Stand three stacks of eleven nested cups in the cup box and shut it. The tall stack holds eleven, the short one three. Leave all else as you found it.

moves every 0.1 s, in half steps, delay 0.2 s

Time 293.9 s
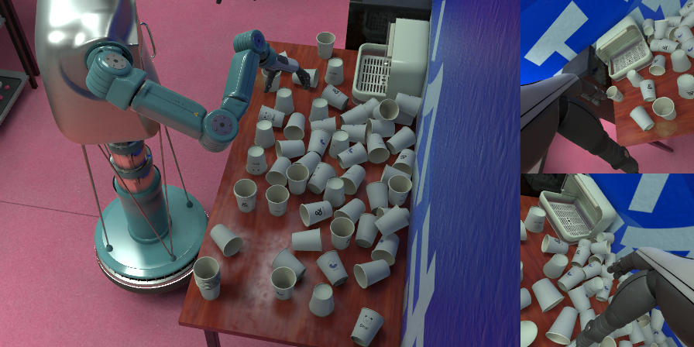C552 R512837596500600500599500516096t515488623i521606624m504606625e466805524 L476821685500600500401500484096t515512623i521394624m504394625e403800730

hold
R498498496t500506501i500494501m500494500 L500502497t500494501i500506501m500506500
R497496488500502500500t500508501i500492501m500495500 L499504494500502500500t500492501i500508501m500505500
R492494474500504500500t500512503i500492502m500494500 L499506487500504500500t500489503i500508502m500506500
R488492459500504500500t500503500i500498500m500498500 L500506480500506500500t500497500i500502500m500502500
R483490441500508500500t500502500i500498500m500495500 L501508471500506500500t500498500i500502500m500505500
R478490425500510500500t500506500i500496500m500498500 L500510463500508500500t500493501i500505501m500503501
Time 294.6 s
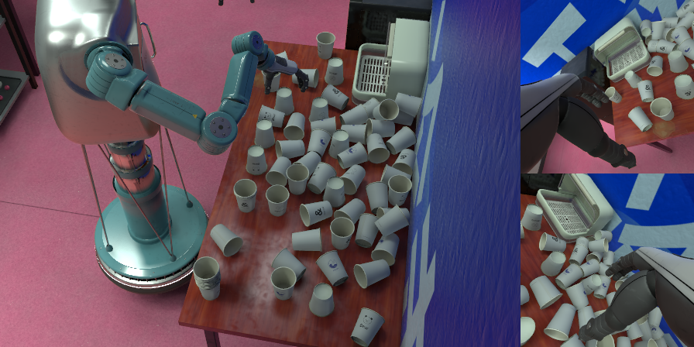C552 R511836593500600500599500514087t515497625i521598626m504601625e466805522 L476822683500600500401500486088t515504625i521402626m504400625e404801729

R473488411500510500500t500521501i500487501m500492500 L500512456500512500500t500478501i500514501m500508500
R471486400499512502500t500502500i500499500m500499500 L501512451500514500500t500499500i500501500m500501500
R469486396499514502500t500509500i500494500m500494500 L499514450500512500500t500492500i500505500m500504500
R467484395500514500500t500488499i500507499m500501500 L499514450500512500500t500513498i500492499m500498500
R467484395500512500500t500491499m500501500 L499514450500514500500i500495499
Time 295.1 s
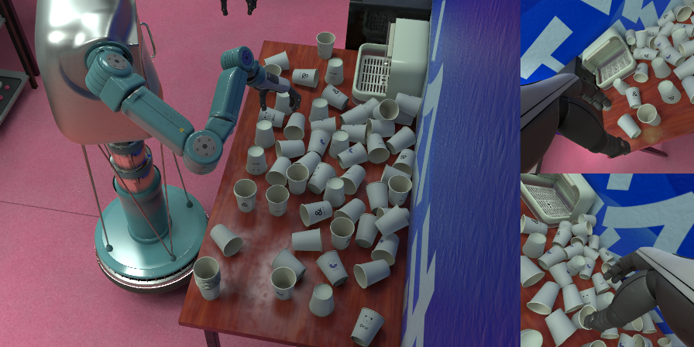C552 R505833570500600500600500505069t515508626i521590626m504595625e458802503 L476825672500600500400500496069t515492626i521410627m504406625e409805725

R469484396499512502500 L500514448500514500500
R469484396500514503500 L500516448500512500500
R469484396502514501500 L501516451500512500500
R469484396500514500500 L499514450500514500500
R469484396499514502500 L499514450500514500500
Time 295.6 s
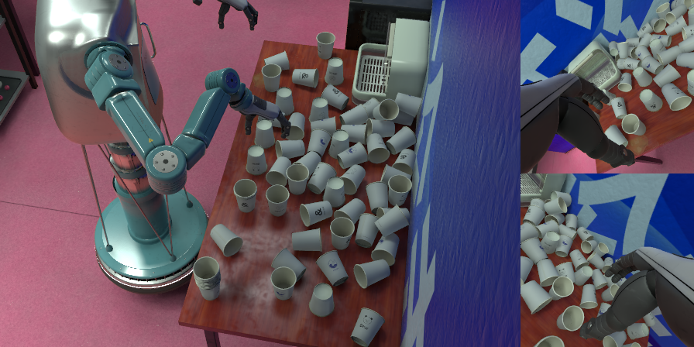C552 R496828542500600501600500492082t515498625i521596626m504596625e439790481 L476829658500600500400500508083t515502624i521404626m504404626e416810718

R469484396499512502500 L501514451500512500500
R469486396500512500500 L501514451500512500500
R469486399500514500500 L499514450500512500500
R472486406500512500500 L498512454500512500500
R477488419500510500500 L500510463500510500500
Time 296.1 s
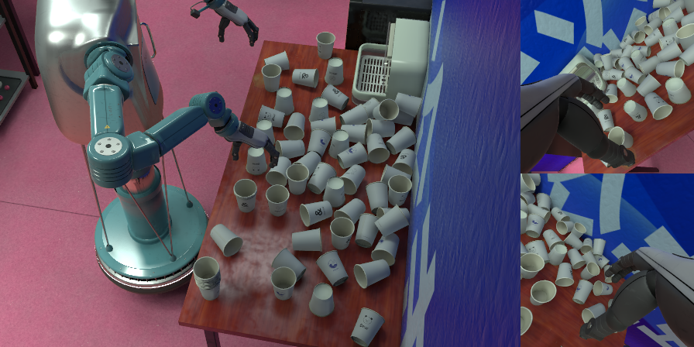C552 R488824514500600500598500480082t515498625i521596626m504596625e413766469 L476833645500600500402500520083t515502624i521404626m504404626e422814711

R481490434500508500500 L501510471498508499500
R487490453500506500500 L501508478498506499500
R491492471 L499506484
R495496486499502502500 L500504493500502500500
hold
